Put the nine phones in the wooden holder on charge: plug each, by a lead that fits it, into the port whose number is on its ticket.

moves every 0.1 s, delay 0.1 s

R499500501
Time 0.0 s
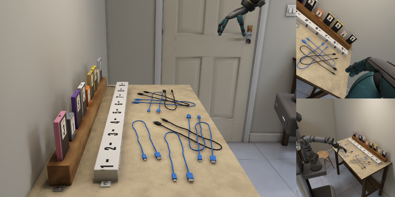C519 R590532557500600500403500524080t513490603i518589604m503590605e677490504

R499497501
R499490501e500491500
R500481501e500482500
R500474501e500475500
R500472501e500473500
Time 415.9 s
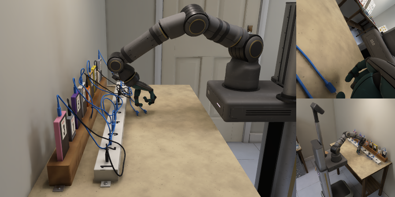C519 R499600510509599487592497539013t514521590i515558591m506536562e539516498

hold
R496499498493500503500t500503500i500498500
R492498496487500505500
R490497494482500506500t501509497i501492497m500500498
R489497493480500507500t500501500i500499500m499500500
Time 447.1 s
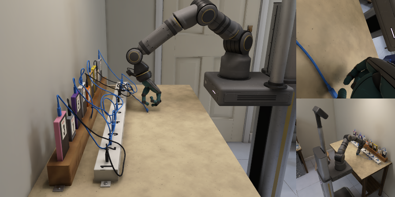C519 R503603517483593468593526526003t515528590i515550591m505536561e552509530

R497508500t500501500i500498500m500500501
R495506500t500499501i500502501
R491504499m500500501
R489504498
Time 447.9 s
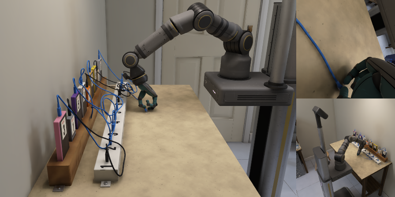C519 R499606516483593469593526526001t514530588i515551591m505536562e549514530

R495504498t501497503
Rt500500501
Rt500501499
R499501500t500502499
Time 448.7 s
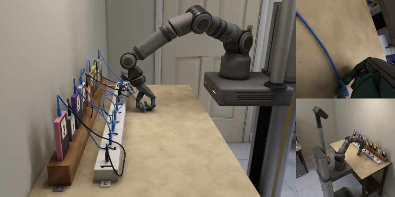C519 R497607515483593469593525526003t515527591i515551591m505536562e548516530

R498498500
Rm500500497
Rt500501500i500499500m500500497
hold
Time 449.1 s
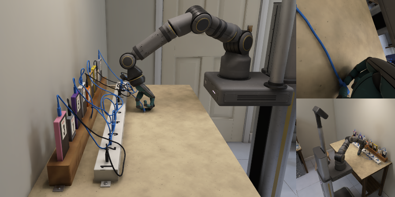C519 R497607515483593469593526526000t515530589i515549590m505536558e548517530

hold
Rm500500501
hold
Rm500500502
R500499501t500500501i500500501m500500502
hold
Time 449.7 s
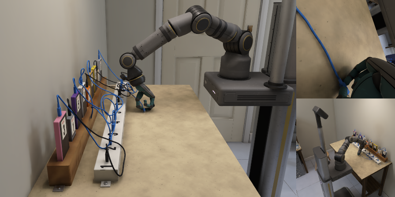C519 R497607515483593468593526526000t515530590i515549591m506536558e548516530

Rm500500502
Rt500498500i500501500
hold
hold
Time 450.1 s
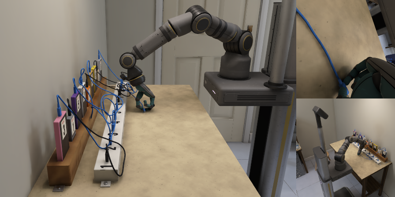C519 R497607515483593468593526526001t515529590i515550592m506536560e548516530

Rt500499500i500501500m500500502
R500499501
R500496502501502496500
R500494503501505491500
R504495504502507487500
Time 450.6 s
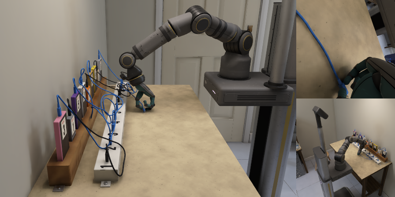C519 R497606516486594470595522524003t515528590i515551592m506536562e547518531

R508497503502507486500
R507499502502505490500
R504501501
R499502501
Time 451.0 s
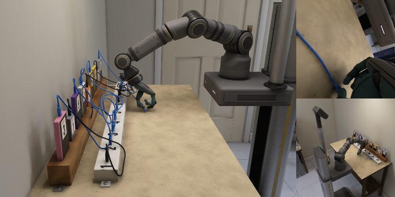C519 R499605516496596472598510518003t515528590i515551592m506536562e545521532

R496503500
R493503500
R492503500
R493504500
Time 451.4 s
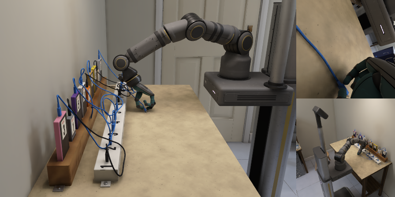C519 R498606516496596473598509518003t515528590i515551592m506536562e544524533

R494503500
R495502500
R496501500
hold
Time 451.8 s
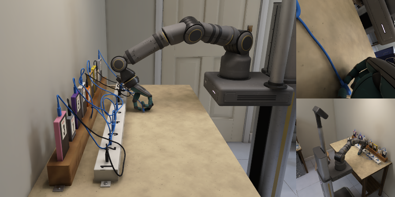C519 R495608516496596473598509518003t515528590i515551592m506536562e542527533

hold
hold
hold
R500494501t500497500i499502500
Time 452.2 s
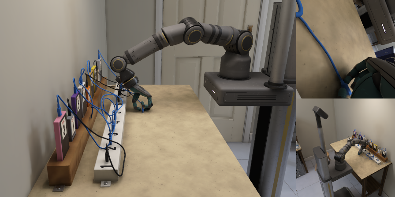C519 R495608516496596473598509518003t515528590i515551592m506536562e542528534

R502490501i499503500
R508490501t500498500
R514494502i500501500
R513497502
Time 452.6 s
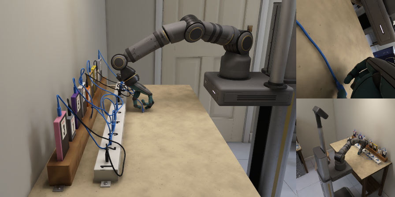C519 R496605516496596473598509518006t515526590i515554592m506536562e543525533

hold
hold
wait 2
R502502501
R503504501
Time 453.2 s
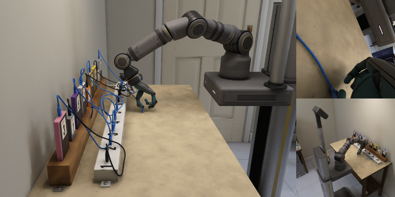C519 R499605516496596473598509518007t515526590i515554592m506536562e545521532

R500504501
R497503501
R493503500
R492504500
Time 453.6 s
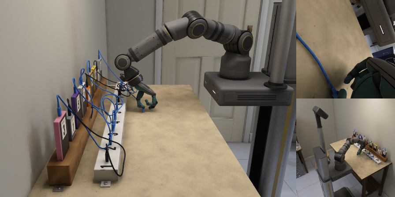C519 R499606516496596473598509518006t514527589i515554592m506536562e544522532

R491504500t501498502
R492504500t501496503
R493504500t501495504
R495504500t501494505
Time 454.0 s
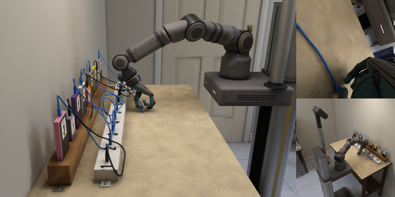C519 R497606516496596473598509518003t514529587i515554592m506536562e543525533

Rt501494505
hold
R499500501t500501500
Rt500502498
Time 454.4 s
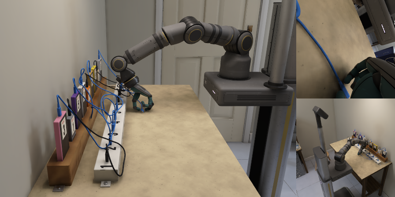C519 R496607516496596473598509518009t515523592i515554592m506536562e542527534

hold
Rt500502499
hold
hold
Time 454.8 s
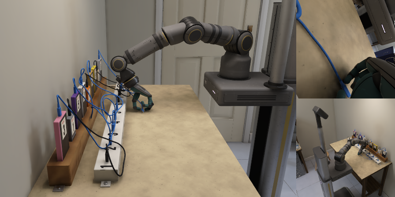C519 R495607516496596473598509518007t515525591i515554592m506536562e542527534

hold
hold
hold
hold
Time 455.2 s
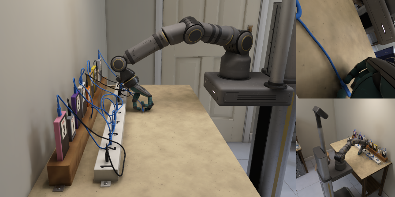C519 R495607516496596473598509518006t515526591i515554592m506536562e542527534

hold
hold
hold
hold
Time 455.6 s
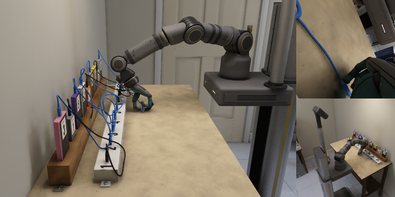C519 R495607516496596473598509518006t515526591i515554592m506536562e542527534

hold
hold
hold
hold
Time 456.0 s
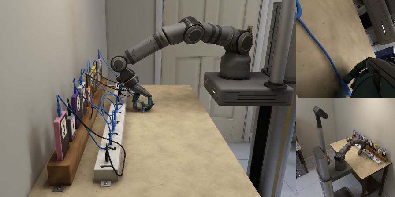C519 R495607516496596473598509518006t515526591i515554592m506536562e542527534

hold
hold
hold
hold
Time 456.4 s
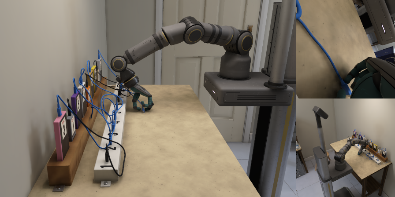C519 R495607516496596473598509518006t515526591i515554592m506536562e542527534

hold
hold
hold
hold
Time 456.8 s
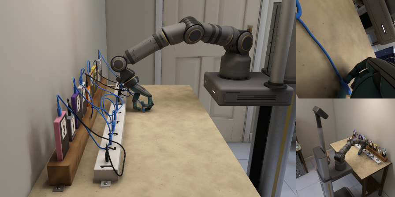C519 R495607516496596473598509518006t515526591i515554592m506536562e542527534

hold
R500493501500500499500t499495500i499504500
R502487501501500498500t499490501i499510500
R508486502502500497500t499489500i499510500
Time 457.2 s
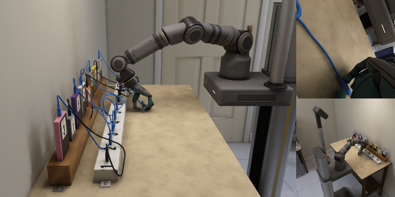C519 R495606516497596473598508518010t515523591i514556592m506536562e542527534

R515490502502500496500t499492500
R520496503503500495500t499496499
R521500503503499495500
R516501503
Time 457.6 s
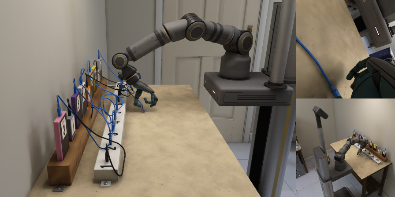C519 R499604516500597475598505518023t514514591i514564592m506536562e544523533

R509500502501500497500
hold
hold
R500500501500500500500
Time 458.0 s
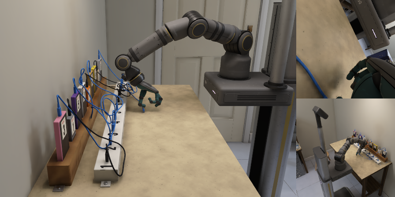C519 R503604517504597477598501518024t513514590i514564592m506536562e545522532

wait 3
R499503500t500504500i500495499
R497506499
R493506499i501495500
R490504499t501503500i501495500
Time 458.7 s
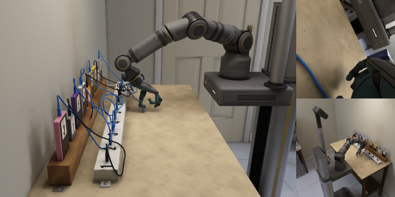C519 R503605517504597477598500519019t513517590i514560591m506536562e544524532

R487503499i501495500
R484505499t501502501i500495500
R482508499t500502501i500495500
R482510499i501495500e492537506
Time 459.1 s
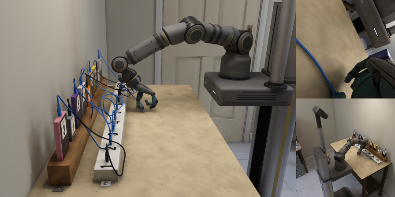C519 R499606516504597477598501519010t514523588i515554591m506536562e541530534

R488510499t501501502i501495500e494532502
Rt500497501i500495500
Rt501500500i500499500
Rt500504499i500498499m500500499
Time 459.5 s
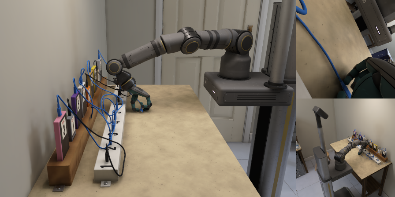C519 R495608516504597477598500519007t514522590i515548591m506536562e540538534

Rt501508498i501496498m500500497
Rt501508497i501494497
Rt501506498i501495498m500500497
Rt501505499i501495499m500500497
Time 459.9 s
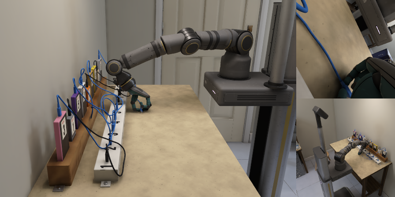C519 R495609516504597477598500519000t515528589i516546589m506536560e540538534

Rt501503499i501496499
R499495501t500503499m500500497
R499487501
R505481503500496500500m500500497
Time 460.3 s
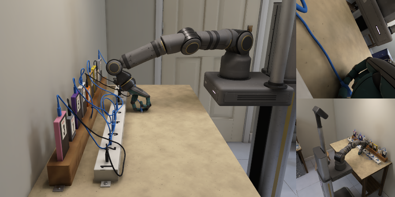C519 R495608516504597477598500519000t515529589i517545590m506536557e540538534

R517479505500489499500t501502500i500497500
R526483508500482498500m500501499
R532488510501478497500i500497499
R533493513501476497500t500503499i500496498
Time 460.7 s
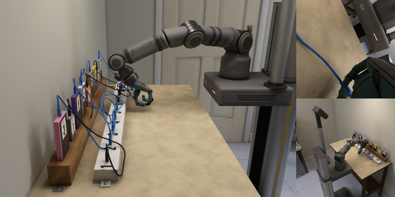C519 R499602517507597477596500528000t515529589i516545591m506536554e543529530

R533497515501476497500t500504498m500501499
R532498517501476497500t501505498i501495497
R531499519502476497500t501506498
R530499521502476497500i501494496
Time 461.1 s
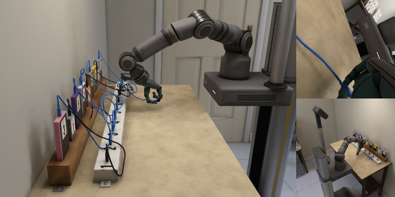C519 R510601521515597481585497553000t514529590i516545591m506538553e551520524

R528499523502476497500
R527500524502476497500t501508497i502492495
R525500526502476497500
R524501527503476498500
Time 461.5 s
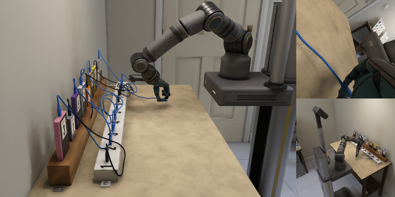C519 R519601529522597488568494574000t515529590i516545591m506538553e558512521

R522502529503477498500
R520503530503477498500
R518503532503477498500
R516504532503476499500
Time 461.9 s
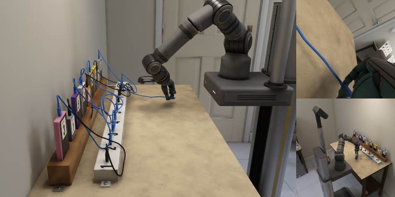C519 R527602538526596497545490589000t515529590i516544591m506538553e564507519

R515504534503476499500
R513505534503477499500
R511506535503477499500
R508507536503477499500
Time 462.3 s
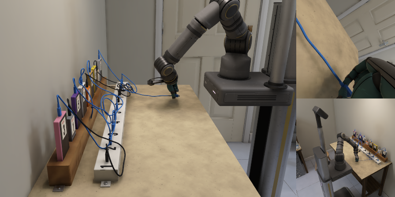C519 R533603551527596509516486598000t515529590i516544591m506538553e571502518

R506508536503476499500
R504507537503477500500
R502507537503477500500
R500505530502481500500
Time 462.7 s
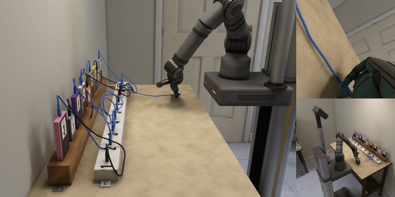C519 R534606562525595518492484598000t515529590i516544591m506538553e573502517

R500503519501488500500
hold
Rt501504499i501494497
Rt501502500i501496498
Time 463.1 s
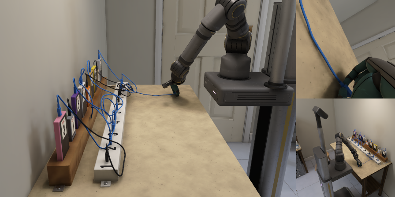C519 R534607570521595523476482595000t514529590i516544591m506538553e574502516

hold
Rt500502499i500497498m500500501
Rt500501499i500499499m500500501
Rt500500499i500501500m500500499
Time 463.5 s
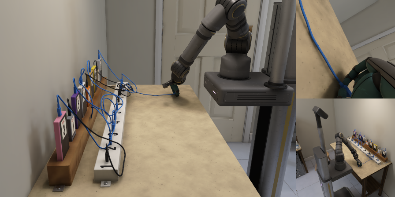C519 R534607570521595523476482595000t515528591i516544591m506538553e575502516

Rt500499500i500501500m500500499
Rt500498500i500502500
Rt500497500i500503500
Rt500494500i499507500m500500502
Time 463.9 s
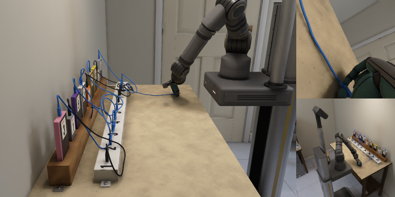C519 R534607570521595523476482595002t514527590i516546591m506538553e575502516

Rt499493500i498510500m500499505
Rt500497500m500498506
Rm500499506
Ri500502500m500500505
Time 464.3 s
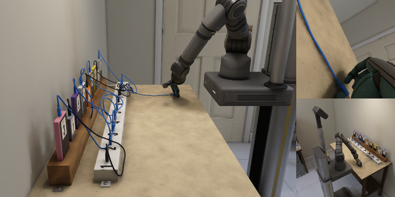C519 R534607570521595523476482595012t514521590i514555591m506537557e575502516

R499497501496503500500
R499493501492506499500
R500490502488508498500
R500490502488508498500
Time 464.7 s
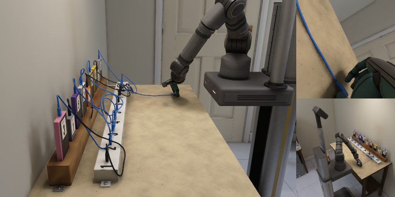C519 R534606570522596519479485597012t514522590i514557591m506536562e574500518

R500493502491506498500
hold
hold
hold
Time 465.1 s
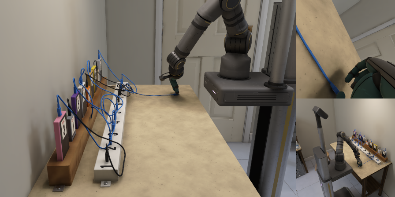C519 R535604570525597507486497599012t514522590i514557592m506537562e572495525

hold
hold
hold
hold
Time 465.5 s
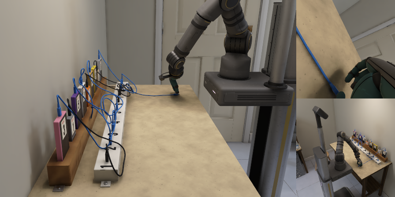C519 R535604570525597507486497599012t514522590i514557592m506537562e572495525

hold
hold
hold
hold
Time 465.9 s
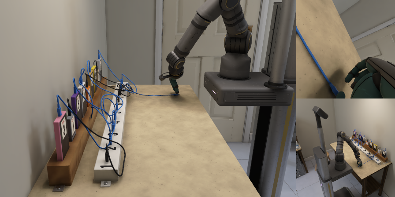C519 R535604570525597507486497599012t514522590i514557592m506537562e572495525

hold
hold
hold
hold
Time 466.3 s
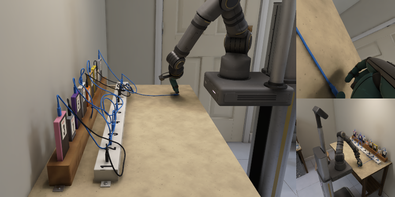C519 R535604570525597507486497599012t514522590i514557592m506537562e572495525

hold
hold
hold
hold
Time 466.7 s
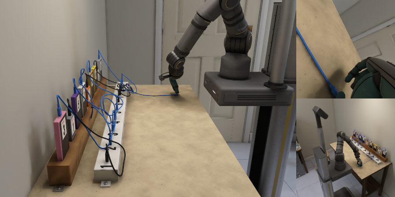C519 R535604570525597507486497599012t514522590i514557592m506537562e572495525

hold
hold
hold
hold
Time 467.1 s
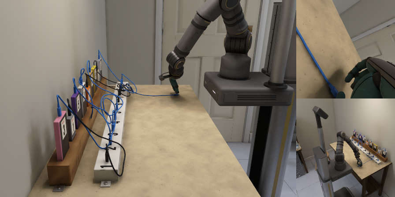C519 R535604570525597507486497599012t514522590i514557592m506537562e572495525

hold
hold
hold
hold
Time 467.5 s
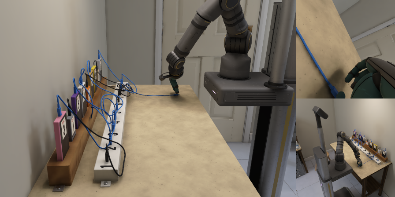C519 R535604570525597507486497599012t514522590i514557592m506537562e572495525

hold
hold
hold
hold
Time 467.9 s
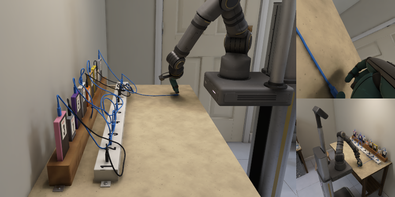C519 R535604570525597507486497599012t514522590i514557592m506537562e572495525

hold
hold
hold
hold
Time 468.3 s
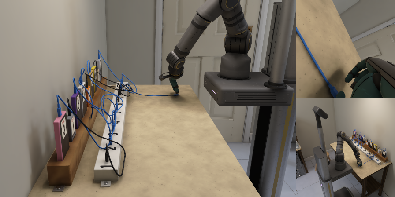C519 R535604570525597507486497599012t514522590i514557592m506537562e572495525

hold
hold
R499500499493501499500t500501500
R499501498486502498500t500503499i500497499
